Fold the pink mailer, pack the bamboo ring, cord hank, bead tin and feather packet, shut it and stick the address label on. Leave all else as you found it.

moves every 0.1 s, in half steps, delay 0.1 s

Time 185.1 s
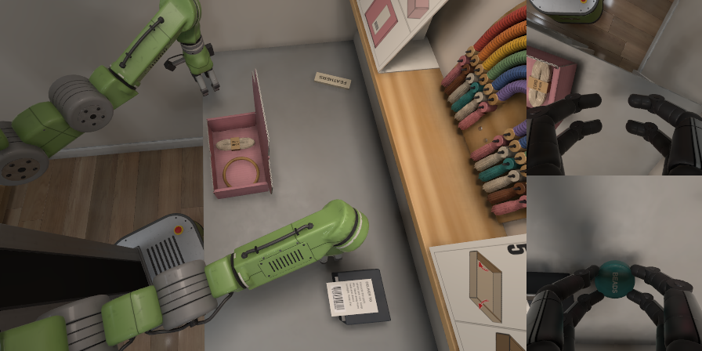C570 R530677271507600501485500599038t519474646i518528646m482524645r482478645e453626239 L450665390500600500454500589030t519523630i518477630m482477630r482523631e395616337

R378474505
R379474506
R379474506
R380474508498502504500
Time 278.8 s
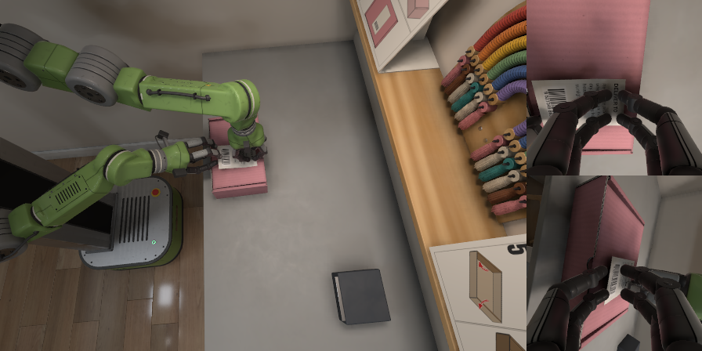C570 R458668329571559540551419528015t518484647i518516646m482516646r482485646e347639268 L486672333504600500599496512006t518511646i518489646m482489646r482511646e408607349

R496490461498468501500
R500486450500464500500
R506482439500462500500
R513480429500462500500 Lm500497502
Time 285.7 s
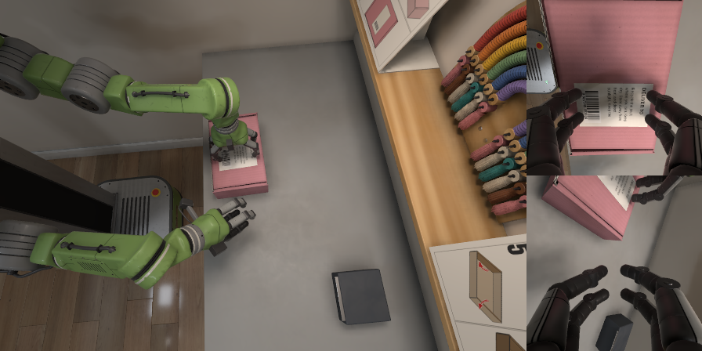C570 R483656283557569545555428543015t518484647i518516646m482516646r482485646e373630263 L476671335503600500599497512084t518550647i518450647m482450647r482551647e398617351

L496514501t500496500i500511500m500511500r500489500
L496508501t500504500i500497500m500497500r500502500
L496492501i500496500m500496500
L498486489i500494500m500494500r500504500
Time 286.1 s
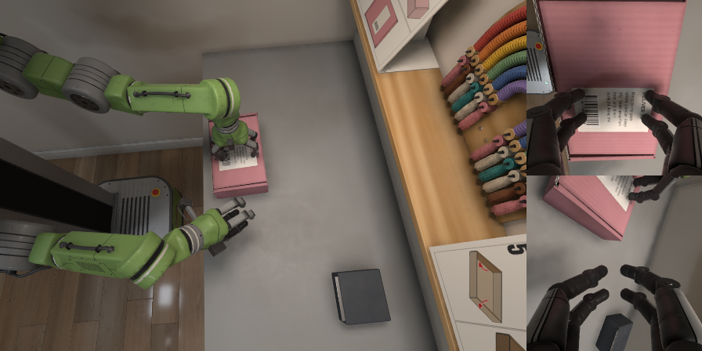C570 R483656283557569545555428543015t518484647i518516646m482516646r482485646e373630263 L475672335503600500599497512078t518548647i518454647m482454647r482547647e398617351

L503486463i500497500m500497500
L502500459
L499518477i500501500m500501500
L498524494r500499500
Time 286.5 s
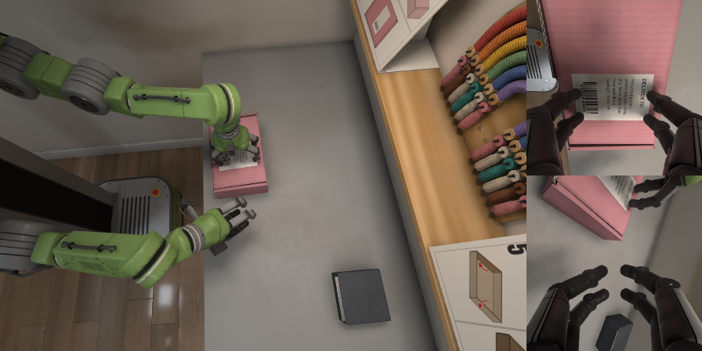C570 R483656283557569545555428543015t518484647i518516646m482516646r482485646e373630263 L476671329503600501599497512085t518550647i518449647m482449647r482550647e399615347

hold
L497506503
L497492503
L497484503i500502500m500502500
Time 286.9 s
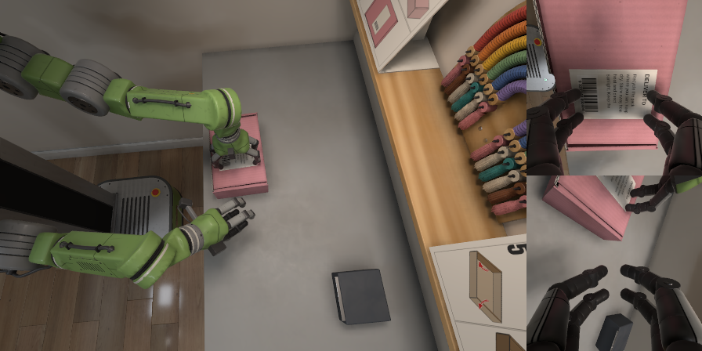C570 R483656283557569545555428543015t518484647i518516646m482516646r482485646e373630263 L476672329503600500599497512085t518550647i518449646m482449646r482551646e400615347

Li500501500m500501500
L496490501
hold
hold
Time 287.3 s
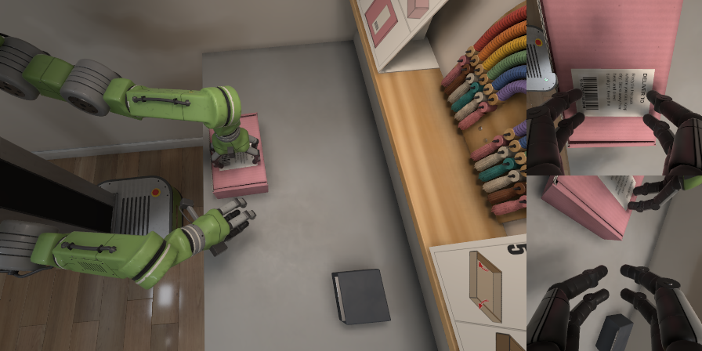C570 R483656283557569545555428543015t518484647i518516646m482516646r482485646e373630263 L476670329503600500599497512084t518550647i518450646m482450646r482550647e399615347

Lt500498500i500503500m500503500r500497500
L498500501t500492500i500509500m500509500r500492500
Lt500489500i500512500m500512500r500488500
Lt500490500i500512500m500512500r500488500
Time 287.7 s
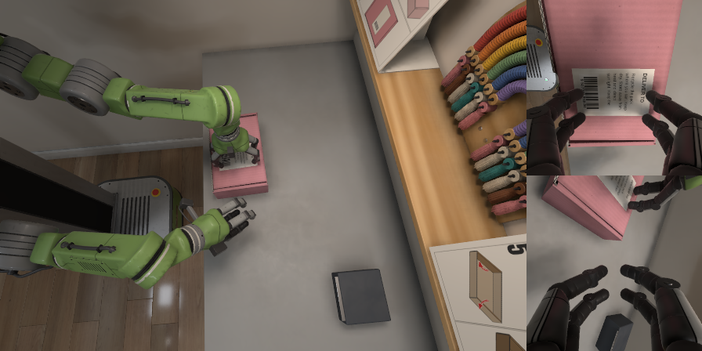C570 R483656283557569545555428543015t518484647i518516646m482516646r482485646e373630263 L476670329503600500599497512074t518545647i518455646m482455646r482545647e399614347

Lt500494500i500512500m500512500r500488500
Lt500493500i500512500m500512500r500488500
Lt500489500i500512500m500512500r500488500
Lt500488500i500505500m500505500r500495500
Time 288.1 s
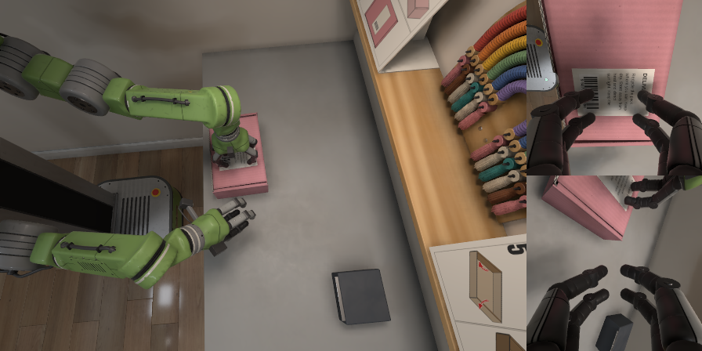C570 R483656283557569545555428543015t518484647i518516646m482516646r482485646e373630263 L476670329503600500599497512050t518535647i518469647m482469647r482531647e399615347

Lt500494500i500505500m500505500r500495500
Li500501500m500501500r500498500
Lt500495498i500508498m500508498r500491498
Lt500497500i500501500m500501500r500499500
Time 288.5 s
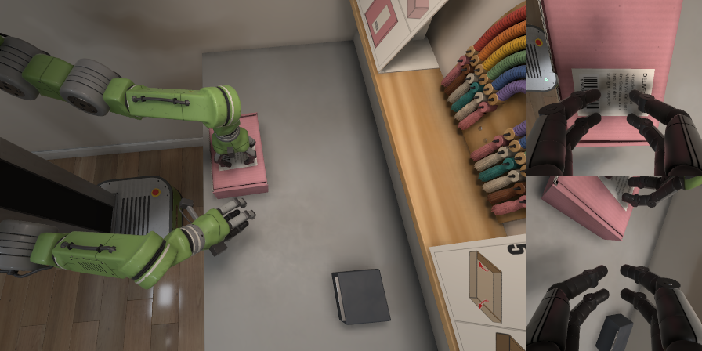C570 R483656283557569545555428543015t518484647i518516646m482516646r482485646e373630263 L476670329503600500599497512036t518527647i518475646m482475647r482525647e399614347

L497500503t500495499i500505499m500505499r500495499
L497514503t500500501i500498501m500498501r500503501
L498526501t500501500
L497522500
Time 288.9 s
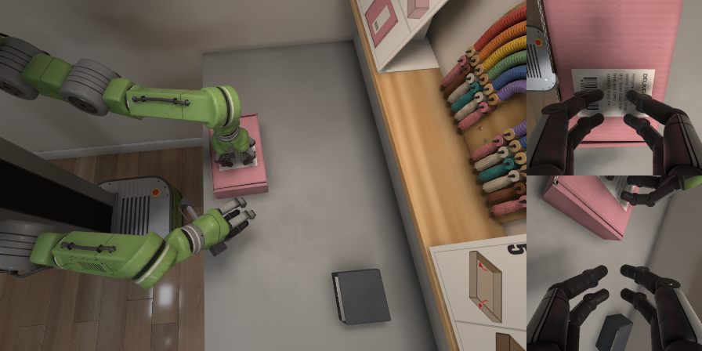C570 R483656283557569545555428543015t518484647i518516646m482516646r482485646e373630263 L476672329503600500599497512029t518523646i518478646m482478646r482522646e399615348

L496512501
L496500501i500498501m500498501
L497488505
L495484525i500497501
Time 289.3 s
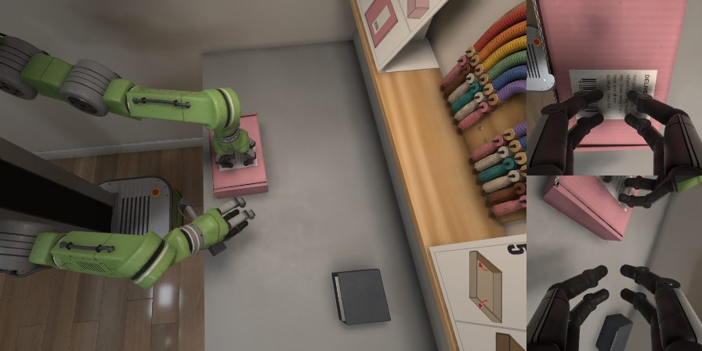C570 R483656283557569545555428543015t518484647i518516646m482516646r482485646e373630263 L476672329503600500599497512031t518524646i518477646m482477646r482523646e399615348

L492490543i500499500
L490510535
L493524516i500501500
L498518504
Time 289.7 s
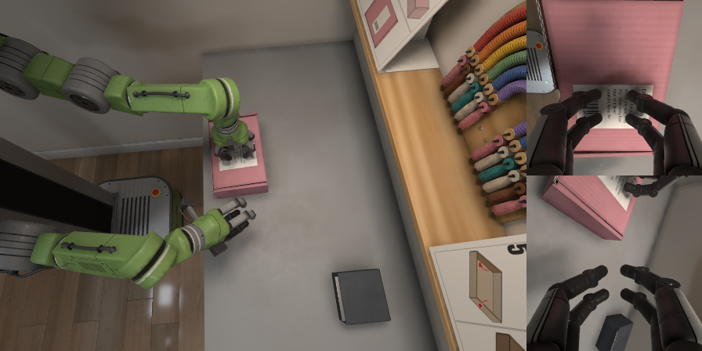C570 R483656283557569545555428543015t518484647i518516646m482516646r482485646e373630263 L475672335503600500599497512033t518524646i518476647m482476647r482524647e398617351

L498512501
L498490501
L498470501
L498466501m500501500
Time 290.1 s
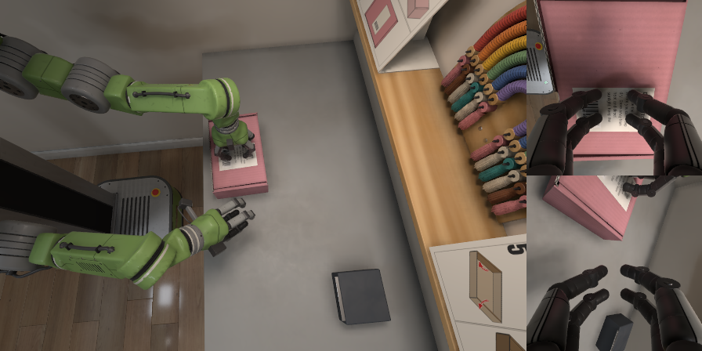C570 R483656283557569545555428543015t518484647i518516646m482516646r482485646e373630263 L475671335503600500599497512032t518524646i518476647m482475647r482524647e398616351

Lm500501500
hold
hold
L490468519
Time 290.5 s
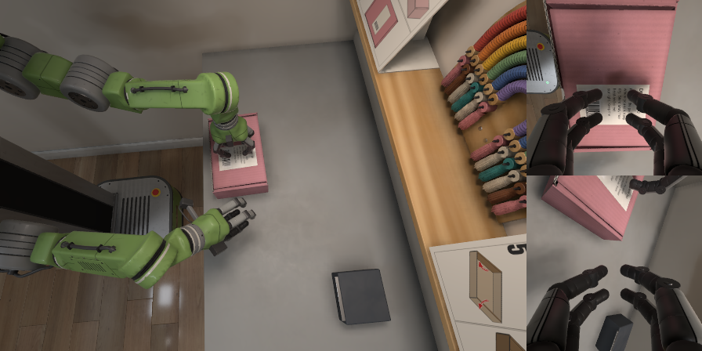C570 R483656283557569545555428543015t518484647i518516646m482516646r482485646e373630263 L475668335503600500599497512032t518524646i518476647m482476647r482524647e398615351

L481440543500498500500
L469444569497494497500
L459466588495490497500e465516546
L456480596492486497500e461526549
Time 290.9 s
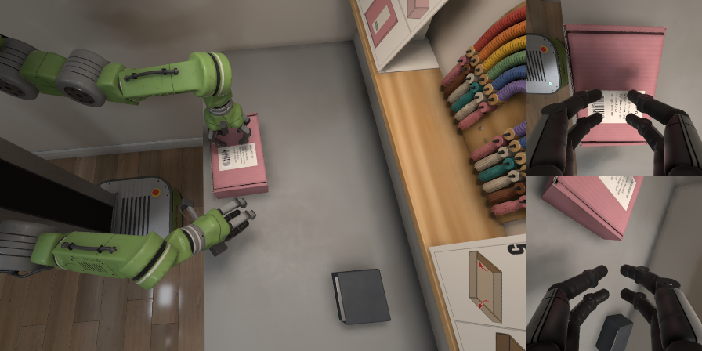C570 R483656283557569545555428543015t518484647i518516646m482516646r482485646e373630263 L471659345505600499599495514032t518524646i518476647m482476647r482524647e392615357

L457482597492484497500
L457484597492482497500
L456482596492482497500
L456482596490482495500
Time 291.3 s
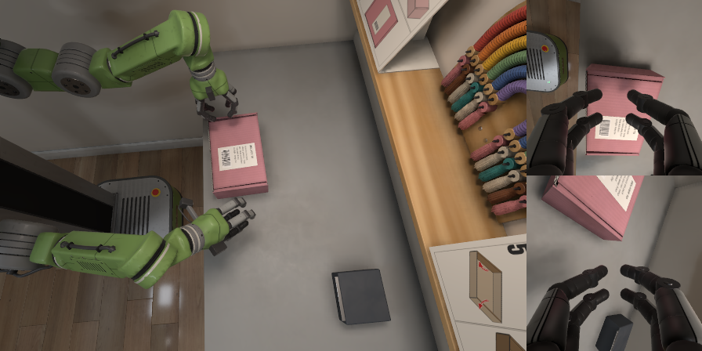C570 R483656283557569545555428543015t518484647i518516646m482516646r482485646e373630263 L463655364509599494596493526032t518524646i518476647m482476647r482524647e383619367

L458484592490484495500
L466488574495486497500
L476490549496490498500
L487494525
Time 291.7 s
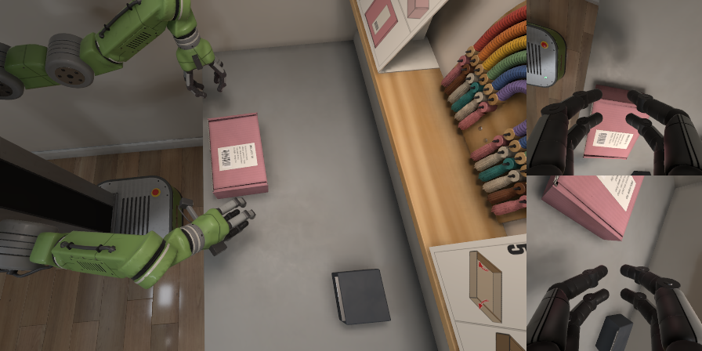C570 R483656283557569545555428543015t518484647i518516646m482516646r482485646e373630263 L455652381514598490593491537032t518524646i518476647m482476647r482524647e376620373

hold
hold
hold
hold
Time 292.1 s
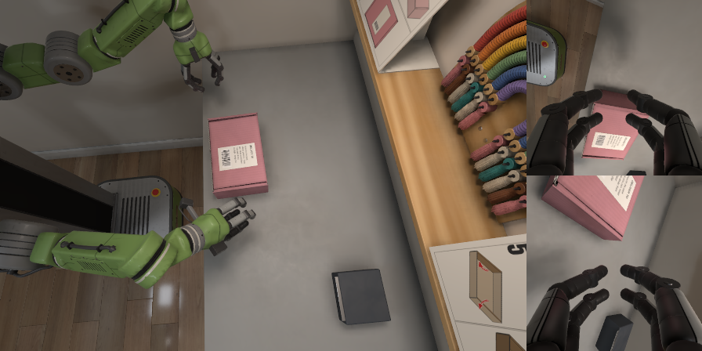C570 R483656283557569545555428543015t518484647i518516646m482516646r482485646e373630263 L455652383514598489592491538032t518524646i518476647m482476647r482524647e376619374

hold
hold
hold
hold
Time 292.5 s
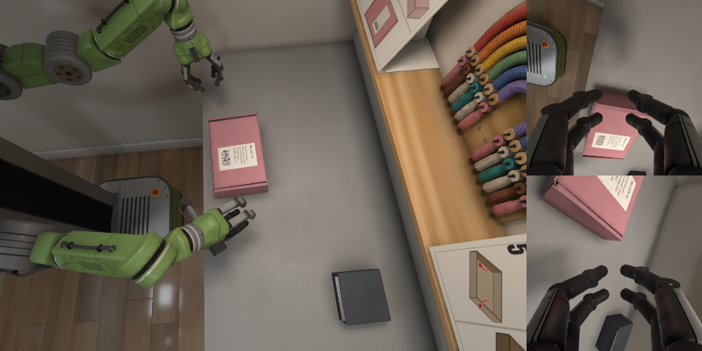C570 R483656283557569545555428543015t518484647i518516646m482516646r482485646e373630263 L455652383514598489592491538032t518524646i518476647m482476647r482524647e376619374

hold
hold
hold
hold
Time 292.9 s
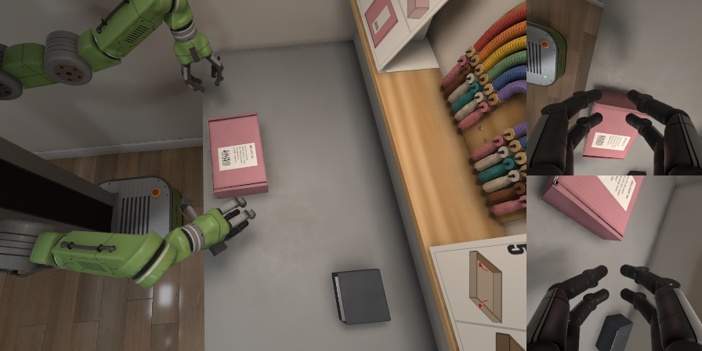C570 R483656283557569545555428543015t518484647i518516646m482516646r482485646e373630263 L455652383514598489592491538032t518524646i518476647m482476647r482524647e376619374

done
